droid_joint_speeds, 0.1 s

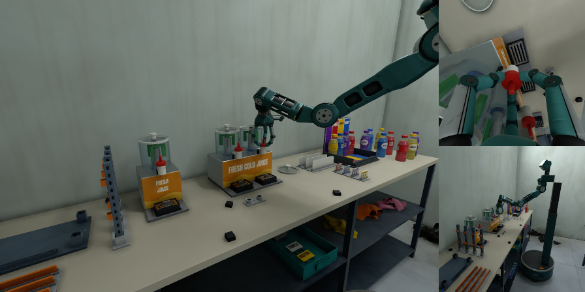R joints -27 47 66 -40 -99 -115, 597 181 209, 2 0 -100, -65 76 -2, 30, tips 0 -23 151, 20 12 150, -21 12 151. Torso joints 715. Base. Camera -160 854 452, 85 -47 -24, -49 -87 -4

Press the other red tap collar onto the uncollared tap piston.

[-0.01, -0.02, 0.37, -0.04, -0.26, -0.20, 0.90, 0.000, 0.000, 0.000, 0.000, 0.000, 0.000, 0.000, 0.000, 0.000, 0.001, 0.000, 0.000, 0.00]
